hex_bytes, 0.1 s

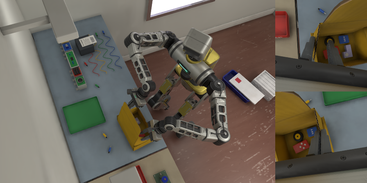R 32 1391 641, -50 84 -21, -39 0 92, 3. L 115 1394 457, -62 78 -9, -15 0 99, 29. Base. Camera 1575, 5 88 47, 100 -6 0

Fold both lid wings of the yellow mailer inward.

7F48067FD810800801F47800800800800800800BE1800800800
